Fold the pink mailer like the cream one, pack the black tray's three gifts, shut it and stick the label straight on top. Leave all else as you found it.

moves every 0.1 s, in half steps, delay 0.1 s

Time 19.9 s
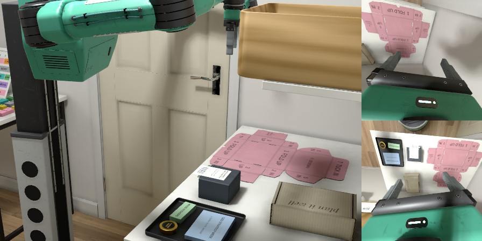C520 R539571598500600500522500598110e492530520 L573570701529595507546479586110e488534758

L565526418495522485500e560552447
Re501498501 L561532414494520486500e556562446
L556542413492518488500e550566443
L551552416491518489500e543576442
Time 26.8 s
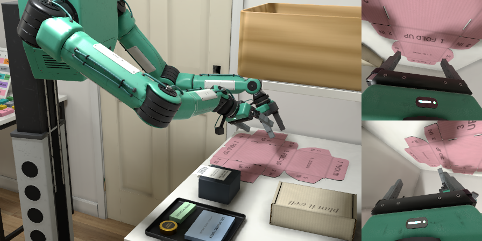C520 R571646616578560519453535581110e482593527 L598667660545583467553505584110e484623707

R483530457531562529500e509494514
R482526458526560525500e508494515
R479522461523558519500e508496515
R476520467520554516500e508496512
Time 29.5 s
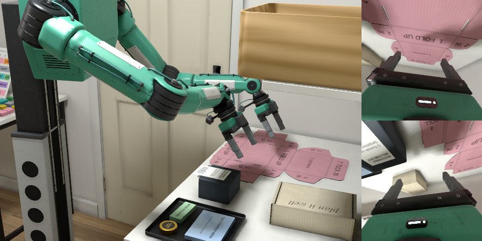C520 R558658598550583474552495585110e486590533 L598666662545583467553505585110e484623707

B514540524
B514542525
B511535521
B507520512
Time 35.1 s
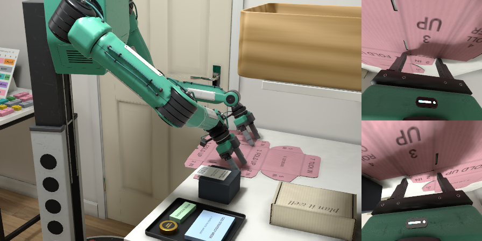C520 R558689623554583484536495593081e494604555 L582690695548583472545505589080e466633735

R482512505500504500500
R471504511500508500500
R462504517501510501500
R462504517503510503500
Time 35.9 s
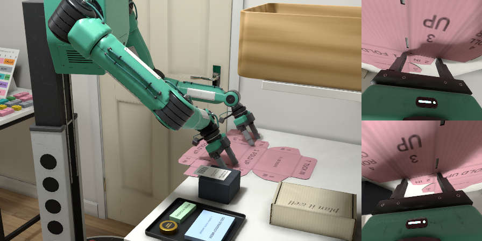C520 R549690628553582478544496589081e492608559 L582690695548583472545505589080e466633735

R493504502503502503500
hold
R494504500
R496500499 L500498500
R497488497 L503492500
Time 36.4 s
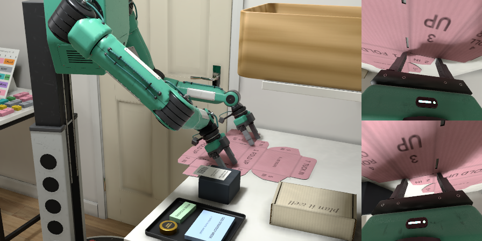C520 R548690628552582478545496589080e492608560 L582690695548583472545505589080e466633735

R500472497504502501530 L507484501
R502474510504500507500 L507484498503502508500
R498486531506500514500 L506492497508502515500
R495494558508500521500e513496545 L506498497511500518500
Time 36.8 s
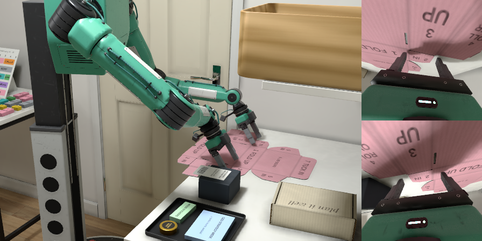C520 R548687630549585480545495589110e493607560 L584688695544585472545505589080e471631735

R491496577509498528500e515496560 L506500497511500518500
R490496584512498531500e512496569 L505500494509502519500
R489496580512500531500e508498570 L504500496509502519500
R490498567511500527500e504498564 L504498496511500521500
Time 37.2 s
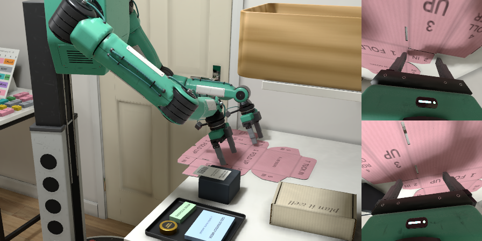C520 R547686647530595487545498589110e496606574 L586689695531593479545505589080e480628731

R492502550508498521500 L504498496512500519500
R493514534505498513500 L505498494511502518500
R494526524503500506500 L503500494509502519500
R496528513 L504502496508500515500
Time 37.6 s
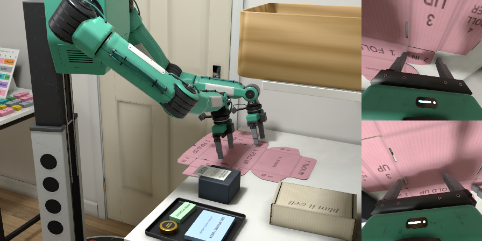C520 R546689657516598491545500589110e495607584 L587689694517598486545505589080e490623726

R497526503501500501500 L503506497506500508500
R496526499 L499510499503500506500
R497536497 L499512499
R497538497 L503508500500500500500
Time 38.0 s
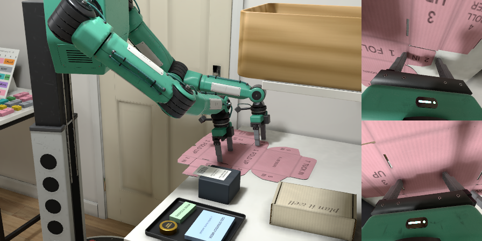C520 R546691658516598492545500589110e494607586 L587691693510599489545505589080e493621723

hold
L503504500
hold
hold
L500504494
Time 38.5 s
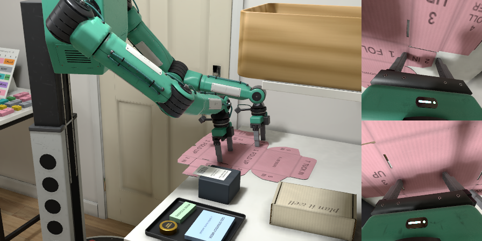C520 R546691658515598492545500589110e494607587 L587691693510599490545505589080e494621722

L497502489
L492500485
L492500485497502500500
L494500489
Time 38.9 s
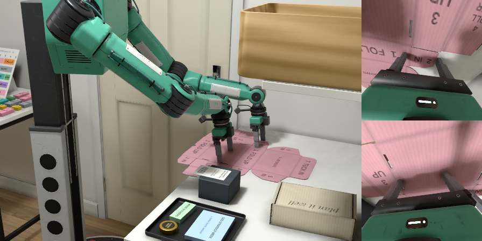C520 R546691658515599492545500589110e494608587 L586691692511599490545504589082e493622722

hold
R496538499
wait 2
L497500492
L497496492
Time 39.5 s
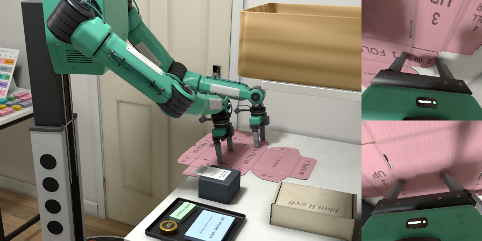C520 R546691658515599492545500589110e494608586 L586691691511599490545504589082e492622722

L497488492
L495480490
L492470485
L489462479497500503495
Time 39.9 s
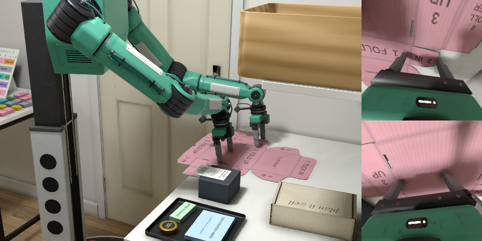C520 R546691658515599492545500589110e494608586 L586688691511599490545504589082e492622723

L483462468
L480470457496502504481
L474486446495502506500
L467510433488502510484
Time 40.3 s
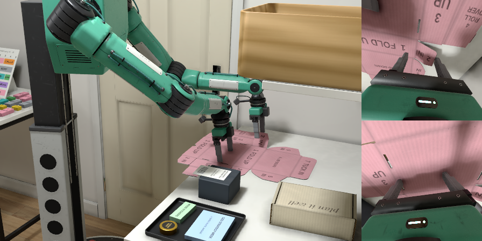C520 R546691658516598492545500589110e494608587 L585678689511599492545502589066e492622724

L468528432476502514500
L474540440468500517500
L482514461468500517500
L481516471468500517500
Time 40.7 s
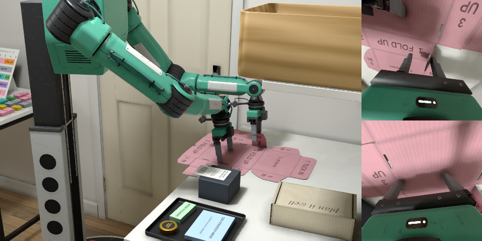C520 R546691658515599492545500589110e494608587 L579680676503598480545516588050e490624719

L484528474471500514500
L488536478476500511500
L495524487486500506500
L500504497
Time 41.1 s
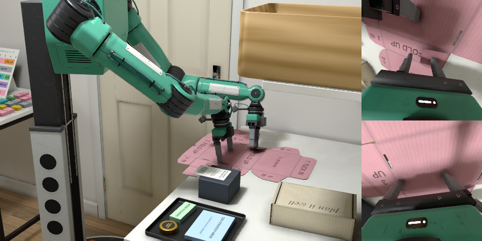C520 R546691658515598492545500589110e494608587 L575686670494592460542538582050e490625716

L501480501504500498500
L504456507510500495490
L508438518512500492500
L509436528517500491500
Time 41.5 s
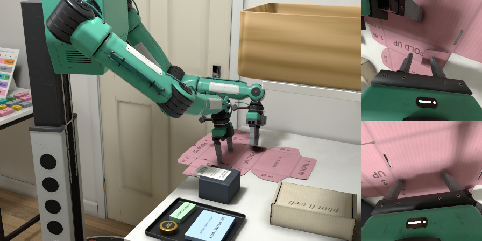C520 R546691658515599492545500589110e494608587 L576680670495593463543535583040e490625718

L510442534518500489500
L510452534515500490500
L508472521510500493500
hold
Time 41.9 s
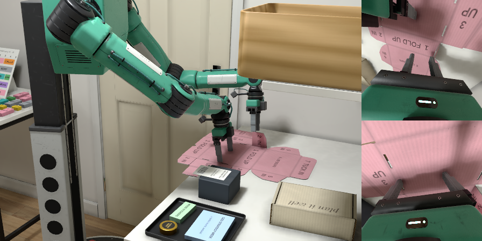C520 R546691658515598492545500589110e494608587 L577669677502596474545522587040e490624723

L501502501
hold
hold
hold
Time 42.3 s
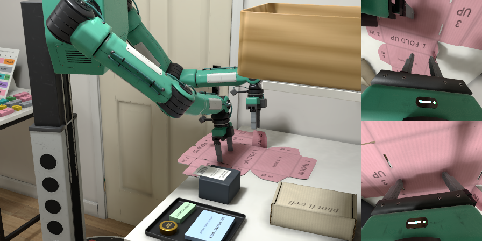C520 R546691658515598492545500589110e494608587 L578668677503597476545520587040e490624724

L503502503
L504504504
hold
hold
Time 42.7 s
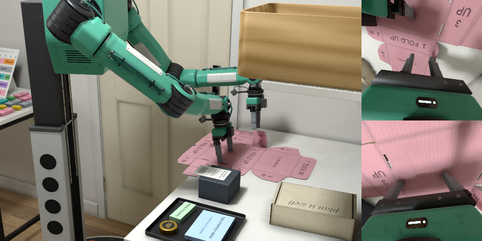C520 R546691658515598492545500589110e494608587 L578668678503597475545520587040e490624724

L478504529504498490460
L455506557509498478500
L440510570512498470500
L434510567512498470500
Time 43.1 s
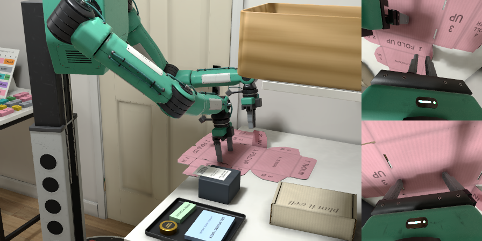C520 R546691658515599492545500589110e494608587 L573669684511597479546514588009e482627730

L427512558506498476500
L422514548499500480500
L417518543494500483500
L412520536494500486500
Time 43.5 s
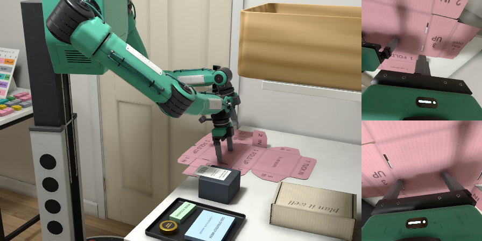C520 R546691658515598492545500589110e494608587 L557671697531594484546500589000e458631746

L412520533492500488500
L413520531492500488500
L413522528492500488500
L413528526492500485500e385472527
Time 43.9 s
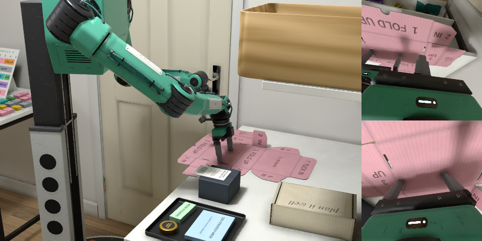C520 R546691658515598492545500589110e494608587 L538675704541589479546500589000e433628757

L419542520492500488500e393476512
L428556510495500490500
L450558500496500493500
L472556495497500494500
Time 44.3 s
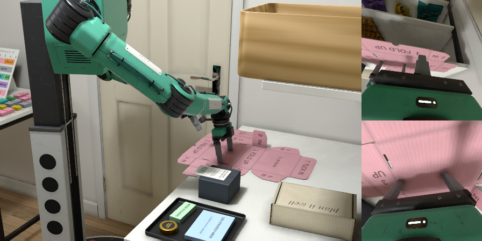C520 R546691658516598492545500589110e494608587 L519683708549583475546500589000e410623761

L497552489
L515548484
L528528485
L531506485
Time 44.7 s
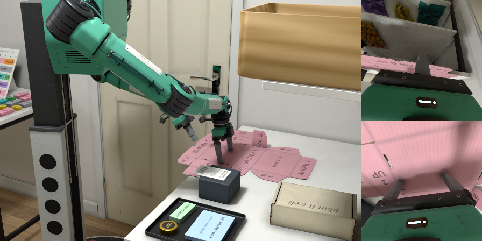C520 R546691658516598492545500589110e494608587 L517694706552582474545500589000e407625756

L527482489
L519462491
L528444488
L539438482
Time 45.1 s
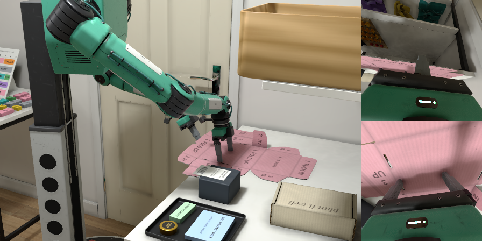C520 R546691658516598492545500589110e494608587 L522690704551582474545500589000e412627755

L550444476
L558458470
L564472467
L567484467
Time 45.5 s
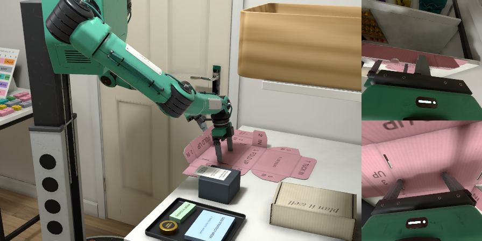C520 R546691658516598492545500589110e494608587 L530681699551582474546500589000e419629753

L565498468
L560512471
L550524476
L539528482
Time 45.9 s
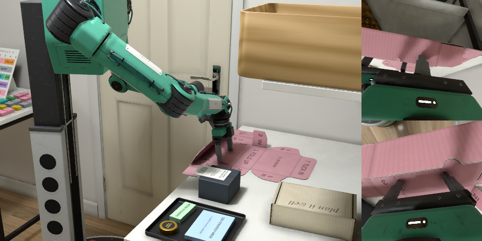C520 R546691658516598492545500589110e494608587 L543680693551582474546500589000e432634747

L525530488
L521532489
L519540491
L518546492
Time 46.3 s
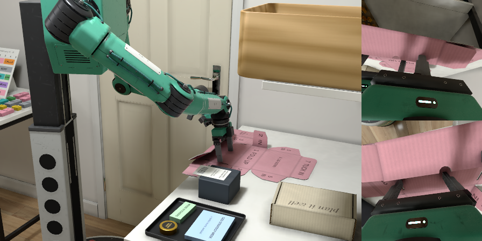C520 R546691658516598492546500589110e494608587 L547683691552582474545500589000e436635744

L517546494
hold
hold
hold
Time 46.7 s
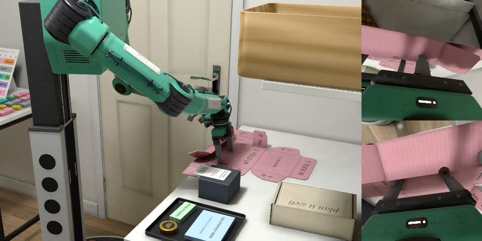C520 R546691658517598491546500589110e494608588 L548685690552581474545500589000e437636743

hold
hold
hold
hold
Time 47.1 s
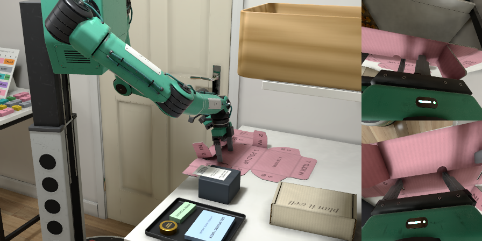C520 R546691658516598492546500589110e494608587 L549686690552581474546500589000e437636743

hold
L494496503e489500500
L478470512e475494515
L456458524e457484534
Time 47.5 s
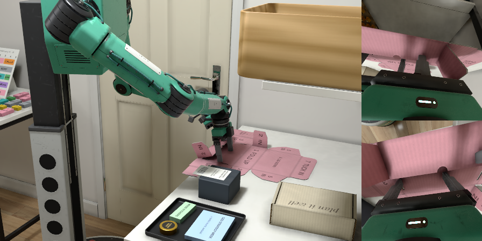C520 R546691658516598492546500589110e494608587 L548685690552582474546500589000e436636743

L439458533501502501500e446476546
L443466537507510501500
L457472534513518504500
L471476531519524506500
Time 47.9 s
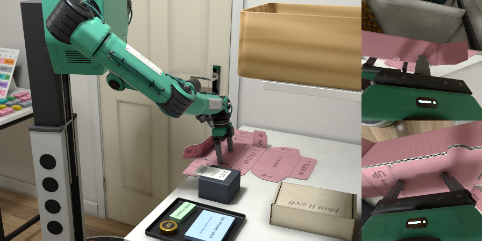C520 R546691658516598492546500589110e494608587 L536676697550583474550497587000e427629755

L480478530523528505540
L484486529521530504540
L487492526520532502540
L489498520518532498533
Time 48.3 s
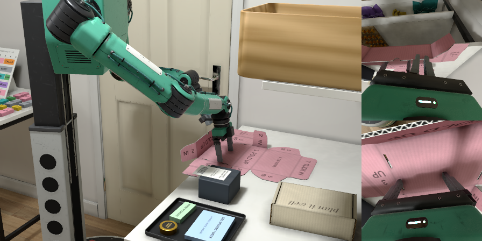C520 R546691658515598492546500589110e494608587 L532672703543588478565487575023e430623764

L492502514517532494500
L495504512515534492500
L495504512514534494500
L493506513514534494500
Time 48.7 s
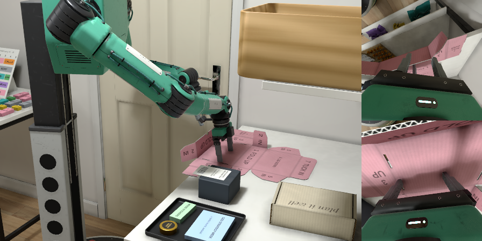C520 R546691658516598492546500589110e494608587 L529671706541589479581475554056e433615773

L495508514515534492500
L495508514515534492500
L496508513517534494500
L495508512515534495500
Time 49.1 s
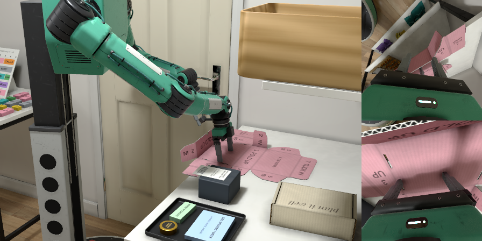C520 R546691658516598492546500589110e494608587 L528673709540589479590466527056e436608779

L495508512514532494500
L495508514515532492500
L495508512515534492500e508478515
L496510510515534492500e508480512
